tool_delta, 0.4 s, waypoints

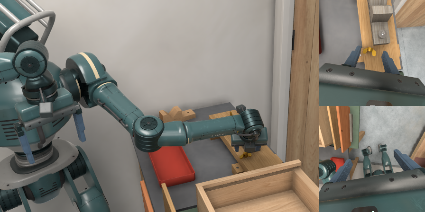R -279 455 709, 0 100 0, -82 0 -57, 110. L 215 770 1080, 5 83 55, 100 0 -10, 56. Base. Camera 882, -5 47 88, 99 11 0

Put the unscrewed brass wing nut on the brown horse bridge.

R500500500 L486495527496512506500 B500500500
